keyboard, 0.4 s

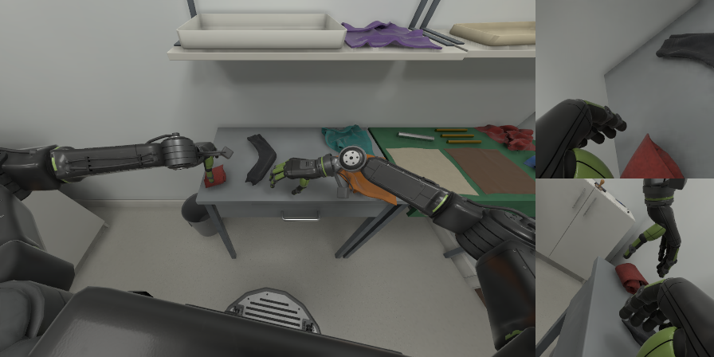R 54 470 354, -36 93 7, -91 -37 16, 62, tips 15 8 124, 21 85 126, 4 85 125, -13 86 121, -28 88 109. L -191 452 432, 0 99 13, 6 13 -99, 90, tips 15 5 124, 21 -99 126, 4 -99 125, -13 -100 122, -28 -98 106. Base. Head 10 50. Camera 1300, 0 77 64, 100 0 0

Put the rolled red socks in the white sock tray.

L> a3 f5 w3 i1 q13 j1
